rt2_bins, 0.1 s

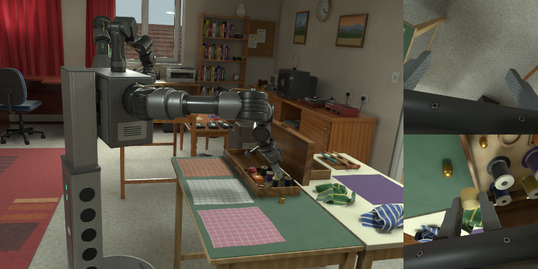R 585 -430 111, 41 -15 -90, 35 94 0, 25. L 356 423 317, 0 0 -100, 0 100 0, 110. Base. Camera -403 -1409 642, 51 82 -27, 86 -51 5

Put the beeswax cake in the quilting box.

0 127 143 125 128 128 129 204 128 128 128 128 128 128 0 128 128 128
